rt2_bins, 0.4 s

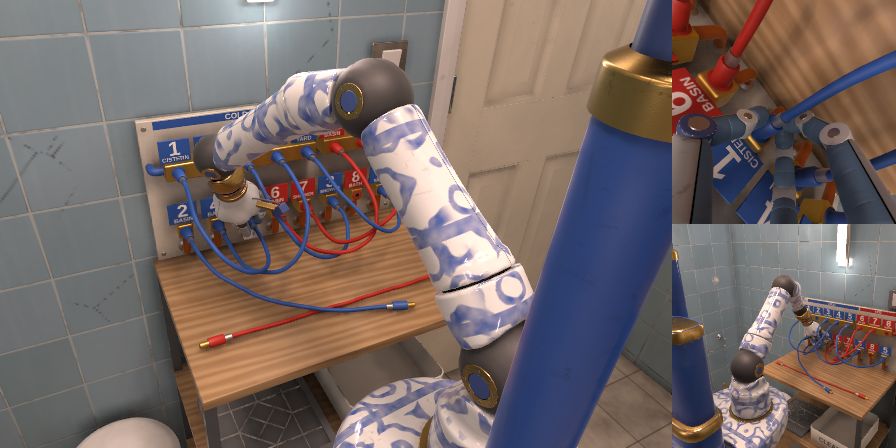R 672 51 83, 38 -34 -86, -12 90 -41, 6, tips 0 -23 144, 5 2 146, -4 3 146. Base. Camera -172 389 675, 70 -46 -54, -52 -85 4

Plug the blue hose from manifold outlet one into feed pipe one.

0 128 128 128 128 128 128 192 128 78 145 167 150 172 88 150 172 128 128 128
